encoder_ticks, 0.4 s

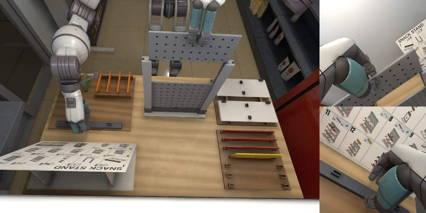R joints 41 35 -19 86 33 -70 13, 792 -377 920, 0 0 -100, 100 1 0, 38, tips 21 29 153, 30 87 155, 6 87 155. L joints 90 30 -57 108 50 -99 55, 705 22 1330, 11 -1 -99, -99 11 -11, 1, tips 22 -48 153, 29 -70 154, 6 -68 153. Torso joints 556. Base. Camera 1081 -80 1639, -46 3 -89, -1 100 4
2512,2444,1836,3024,2421,1254,2195,38,21,29,153,30,87,155,6,87,155,3077,2384,1402,3276,2619,920,2679,1,22,-48,153,29,-70,154,6,-68,153,556,0,0,2048

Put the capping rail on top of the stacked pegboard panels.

2511,2444,1836,3023,2421,1254,2195,38,22,29,153,29,87,155,6,87,155,3069,2386,1400,3279,2613,925,2681,1,22,-66,147,30,-60,149,6,-62,151,557,0,0,2048
